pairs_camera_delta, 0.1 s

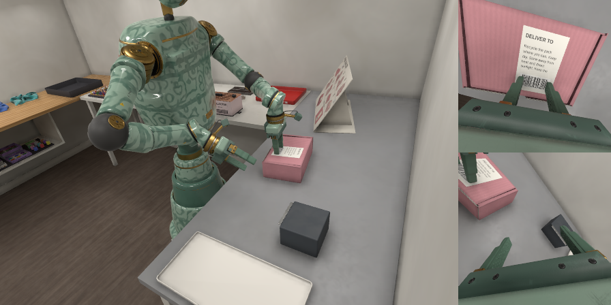R 61 38 904, 87 49 8, 22 -24 -95, 100. L 202 -19 1099, 18 85 49, -43 52 -74, 45. Base. Camera 671, -13 -84 -52

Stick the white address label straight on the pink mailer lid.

R: position x=+0 y=+0 z=+0 | L: position x=+0 y=+6 z=+5 rotation rx=+0.1 ry=-0.1 rz=+0.1 | base forward=+0 left=+0 turn_left=+0.0
